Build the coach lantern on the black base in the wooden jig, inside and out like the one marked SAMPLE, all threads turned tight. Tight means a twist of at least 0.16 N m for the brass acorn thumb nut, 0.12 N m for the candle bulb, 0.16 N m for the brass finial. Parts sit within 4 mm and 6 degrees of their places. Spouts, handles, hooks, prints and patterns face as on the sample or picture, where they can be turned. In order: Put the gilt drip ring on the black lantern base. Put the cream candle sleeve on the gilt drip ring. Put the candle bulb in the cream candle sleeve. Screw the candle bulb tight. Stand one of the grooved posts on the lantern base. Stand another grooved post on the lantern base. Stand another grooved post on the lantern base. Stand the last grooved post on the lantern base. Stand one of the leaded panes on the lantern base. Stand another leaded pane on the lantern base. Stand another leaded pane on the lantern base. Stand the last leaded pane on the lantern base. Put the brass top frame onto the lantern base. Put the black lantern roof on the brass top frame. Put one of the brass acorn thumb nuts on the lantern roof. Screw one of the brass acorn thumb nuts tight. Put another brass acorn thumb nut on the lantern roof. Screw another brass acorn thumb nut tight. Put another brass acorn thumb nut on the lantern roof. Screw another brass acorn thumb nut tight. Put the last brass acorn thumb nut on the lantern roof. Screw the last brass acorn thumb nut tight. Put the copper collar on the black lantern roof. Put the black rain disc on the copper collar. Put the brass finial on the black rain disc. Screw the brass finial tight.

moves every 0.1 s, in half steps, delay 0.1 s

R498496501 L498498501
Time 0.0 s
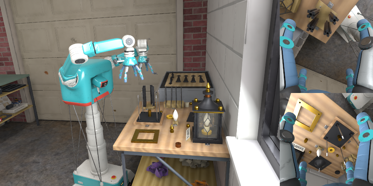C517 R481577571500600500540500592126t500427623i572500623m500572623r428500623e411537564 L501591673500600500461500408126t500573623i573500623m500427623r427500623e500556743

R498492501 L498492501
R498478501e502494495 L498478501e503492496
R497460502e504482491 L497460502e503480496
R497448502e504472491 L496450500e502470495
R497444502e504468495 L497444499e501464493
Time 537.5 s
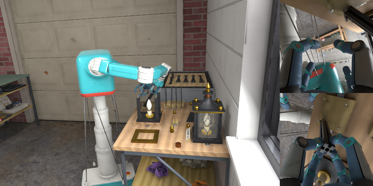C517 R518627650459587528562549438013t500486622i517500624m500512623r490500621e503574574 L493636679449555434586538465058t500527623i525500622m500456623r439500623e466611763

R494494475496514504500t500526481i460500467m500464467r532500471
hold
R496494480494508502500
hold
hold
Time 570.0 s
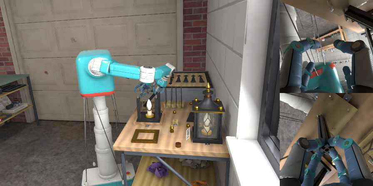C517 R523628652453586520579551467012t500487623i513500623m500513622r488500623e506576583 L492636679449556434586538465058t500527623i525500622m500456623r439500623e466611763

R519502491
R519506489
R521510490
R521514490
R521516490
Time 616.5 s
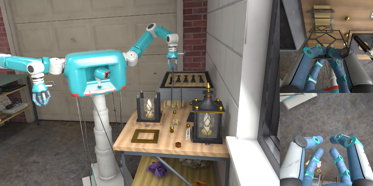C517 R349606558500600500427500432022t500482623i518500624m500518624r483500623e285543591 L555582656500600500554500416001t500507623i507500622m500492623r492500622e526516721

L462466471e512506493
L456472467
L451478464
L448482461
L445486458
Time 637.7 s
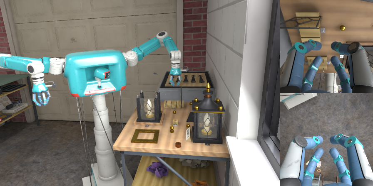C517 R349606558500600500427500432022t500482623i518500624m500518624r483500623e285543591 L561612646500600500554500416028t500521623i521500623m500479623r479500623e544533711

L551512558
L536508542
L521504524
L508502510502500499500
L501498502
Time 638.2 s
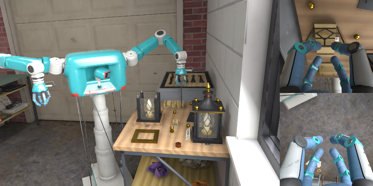C517 R349606558500600500427500432022t500482623i518500624m500518624r483500623e285543591 L571616658500600500554500416028t500521623i521500623m500479623r479500623e541530716

hold
hold
L500498500
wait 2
L500498500
hold
L500498500
hold
L500500500
L501512504
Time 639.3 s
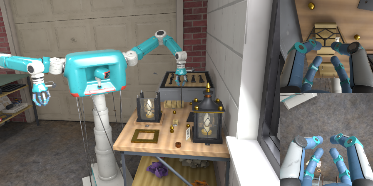C517 R349606558500600500427500432022t500482623i518500624m500518624r483500623e285543591 L571616658500600500554500416028t500521623i521500623m500479623r479500623e541531716

L502524506
L501532504
L499534503
L499528503
L501518502
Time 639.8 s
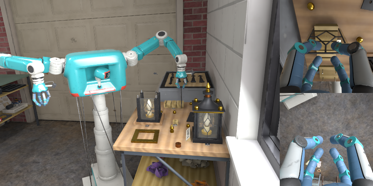C517 R349606558500600500427500432022t500482623i518500624m500518624r483500623e285543591 L572622658500600500554500416028t500521623i521500623m500479623r479500623e543532714

L501508502
hold
hold
hold
Lt500495500i495500500m500504500r504500500
hold
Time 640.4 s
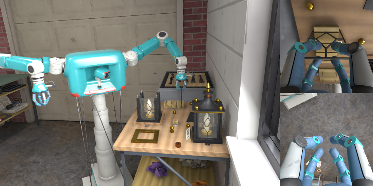C517 R349606558500600500427500432022t500482623i518500624m500518624r483500623e285543591 L572625658500600500554500416028t500521623i521500623m500479623r479500623e544533713

Lt500495500i494500500m500504500r504500500
Lt500495500i494500500m500505500r505500500
Lt500495500i494500500r505500500
Lt500495500i494500500m500505500r505500500
Lt500495500i494500500m500505500r505500500
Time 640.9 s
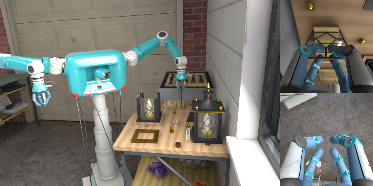C517 R349606558500600500427500432022t500482623i518500624m500518624r483500623e285543591 L572625658500600500554500416014t500513623i513500624m500485623r485500623e544533713

Lt500495500i494500500m500505500r505500500
Lt500495500i494500499m500505500r505500500
Lt500498499i497500498m500502499r502500499
Lt500493495i488500493m500510494r510500494
Lt500487491i480500487m500519488r519500488
Lt500483489i475500483m500523484r523500484
hold
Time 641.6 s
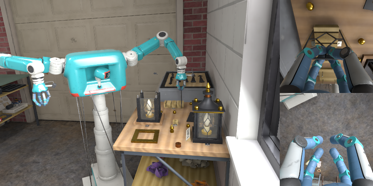C517 R349606558500600500427500432022t500482623i518500624m500518624r483500623e285543591 L572625658500600500554500416003t500507623i507500623m500491622r491500622e544533713

L500488500t500485490i477500483m500521486
L500474500r521500486
L498462501
L498454501
L495446498500508500500
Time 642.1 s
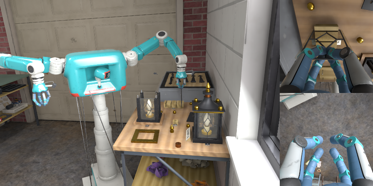C517 R349606558500600500427500432022t500482623i518500624m500518624r483500623e285543591 L572621658500600500554500416002t500507622i507500623m500491622r491500622e542532715

L490440495500520500500
L478440487500530500500
L465444481500534500500
L456454473500536500500
L451464469501536502500e501508504
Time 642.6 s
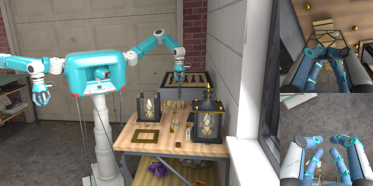C517 R349606558500600500427500432022t500482623i518500624m500518624r483500623e285543591 L567606656501600500537500407002t500507622i507500623m500491622r491500622e538528718

L448468468501538502500
L446470468500538500500
L445470466500536500500
L445470466500536500500
L445468466501536502500
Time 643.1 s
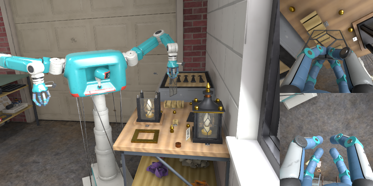C517 R349606558500600500427500432022t500482623i518500624m500518624r483500623e285543591 L553598647501600500503500400002t500507622i507500623m500491622r491500622e540530717

L445470466499536503500
L445470466498536501500
L445470466500536500500
L444470467500536500500
L445470466500536500500
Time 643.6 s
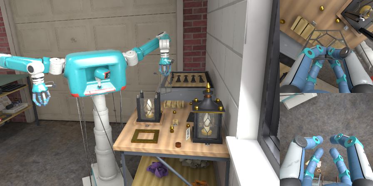C517 R349606558500600500427500432022t500482623i518500624m500518624r483500623e285543591 L538590638501600500470500405002t500507622i507500623m500491622r491500622e545534710

L445468466501538502500
L445468466501538502500
L445470466500536500500
L446470468500536500500e519514427
L446470468500536500500e513508425
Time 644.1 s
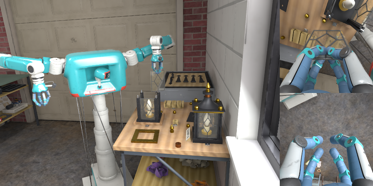C517 R349606558500600500427500432022t500482623i518500624m500518624r483500623e285543591 L524583629500600500439500421002t500507622i507500623m500491622r491500622e553540695

L448470468500536500500e509508425
L454476474500532500500
L465480481501526502500
L481486488501518502500
L492492496
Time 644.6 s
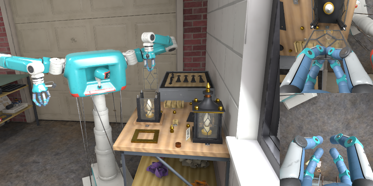C517 R349606558500600500427500432022t500482623i518500624m500518624r483500623e285543591 L511576621500600500418500443002t500507622i507500623m500491622r491500622e554542676

hold
hold
hold
hold
L501508502
L501518502
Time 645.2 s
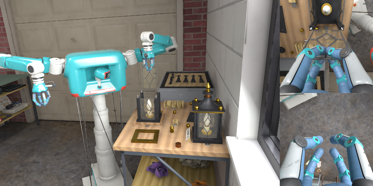C517 R349606558500600500427500432022t500482623i518500624m500518624r483500623e285543591 L510576621500600500416500446002t500507622i507500623m500491622r491500622e554542675

L501522502
L499520503i477501483m501520486r520501486
L499516503
L501512502
L501510502
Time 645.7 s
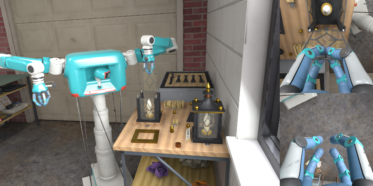C517 R349606558500600500427500432022t500482623i518500624m500518624r483500623e285543591 L510582621500600500416500446002t500507622i507500623m500491622r491500622e555543676

L499510503
L498510501
L500510500
Li477501483m501520486r520501486
Li477501483m501520486r520501486
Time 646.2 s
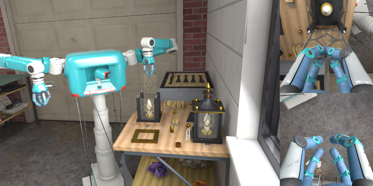C517 R349606558500600500427500432022t500482623i518500624m500518624r483500623e285543591 L510585621500600500416500446002t500507622i507500623m500491622r491500622e555545676

Li477501483m501520486r520501486
Li477501483m501520486r520501486
Li477501483m501520486r520501486
Li477501483m501520486r520501486
L499506503499500498500i477501483m501520486r520501487
L496520501i477501483m501520486r520501487
L496538501499500498500i477501482m501520486r520501486
L496556501i477501482m501520486r520501486
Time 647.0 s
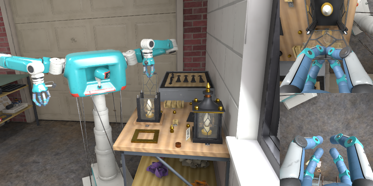C517 R349606558500600500427500432022t500482623i518500624m500518624r483500623e285543591 L510588621501600500416501446002t500507622i507500623m500491622r491500622e555545676

L498570501501500497500i477501483m501520486r520502486
L498576501i477501483m501520486r520502486
L500576500i477502483m501520486r520502486
L501576502i477502483m501520486r520502486
L499570503i477502483m501520486r520502486e503526497
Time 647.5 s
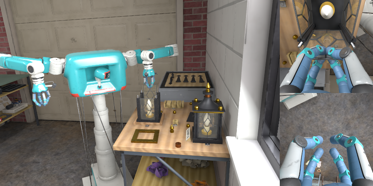C517 R349606558500600500427500432022t500482623i518500624m500518624r483500623e285543591 L510608621502600501416502446002t500507622i507500623m500491622r491500622e557553675

L499556503i477502483m501520487r520502487
L500540500i477502483m501520486r520502487
L500526500i477502483m501520486r520502486
L501512502i477502483m501520486r520502486
Li477502483m501520487r520502487
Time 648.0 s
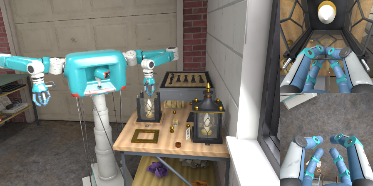C517 R349606558500600500427500432022t500482623i518500624m500518624r483500623e285543591 L510621621502600501416502446002t500507622i507500623m500491622r491500622e557559674

Li477502483m501520487r520502487
Li477502483m502520486r520502487
Li477502483m502520486r520502487
Lt500492495i487501492m501511494r511501494
Lt500499500i499500500m500501500r501500500
Lt500501500i501500500m500499500r499500500
Lt500503500i502500500m500498500r497500500
L500500500t500504499i503500499m500497499r497500499
Lt500509500i510500500m500492500r492500500
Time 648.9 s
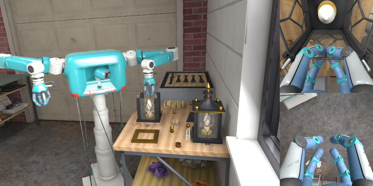C517 R349606558500600500427500432022t500482623i518500624m500518624r483500623e285543591 L510621621502600501416502446007t500509623i509500623m500489623r489500622e557559674

Lt500519500i521500499m500481500r481500500
Lt500523501i527500500m500474501r475500501
Lt500526500i528500500m500472501r472500501
Lt500526500i527500500m500472500r472500500
Lt500519500i519500500m500481500r481500500
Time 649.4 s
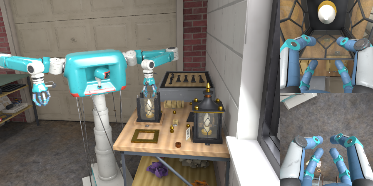C517 R349606558500600500427500432022t500482623i518500624m500518624r483500623e285543591 L510621621502600501416502446062t500538623i537500623m500462623r462500623e557559674

hold
hold
hold
hold
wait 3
L499488503
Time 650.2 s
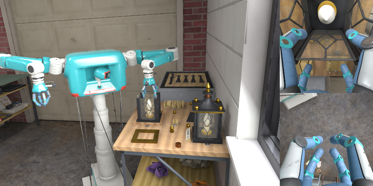C517 R349606558500600500427500432022t500482623i518500624m500518624r483500623e285543591 L510621621502600501416502446092t500553623i552500623m500447623r448500623e557559674

L499474503
L500460500
L499448496
L499442490
L497444480
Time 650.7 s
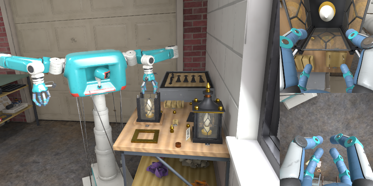C517 R349606558500600500427500432022t500482623i518500624m500518624r483500623e285543591 L510612620502600500416502446092t500553623i552500623m500447623r448500623e557556674

L494454470
L491464458
L491478446498498501500
L492492435
L489502421
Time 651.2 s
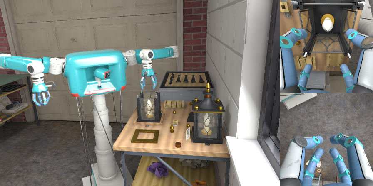C517 R349606558500600500427500432022t500482623i518500624m500518624r483500623e285543591 L508603609502600500416501445092t500553623i552500623m500447623r448500623e555555665

L486506407500500500500
L484510397
L484510395
L484510402498498501500
L485510410
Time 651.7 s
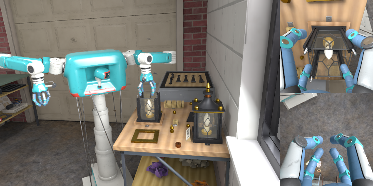C517 R349606558500600500427500432022t500482623i518500624m500518624r483500623e285543591 L504605583501600501417501445092t500553623i552500623m500447623r448500623e548561643

L489514421
L490516429
L489522434
L491526439500498500500
L491532446
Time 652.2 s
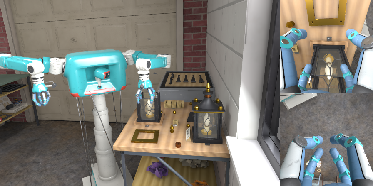C517 R349606558500600500427500432022t500482623i518500624m500518624r483500623e285543591 L501611562501600500417501444092t500553623i552500623m500447623r448500623e536564627

L491536452
L493540458
L495544462
L495550468498498501500
L494556472
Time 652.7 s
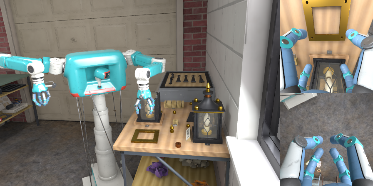C517 R349606558500600500427500432022t500482623i518500624m500518624r483500623e285543591 L499622550501600501418501443092t500553623i552500623m500447623r448500623e526569618

L497560480
L496564484
L498566488
L498572494
L499564498
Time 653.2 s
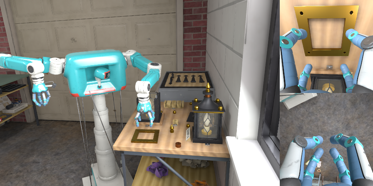C517 R349606558500600500427500432022t500482623i518500624m500518624r483500623e285543591 L498640545500600500418501443092t500553623i552500623m500447623r448500623e519577614

L500550500498498501500
L501528502
L501512502
hold
hold
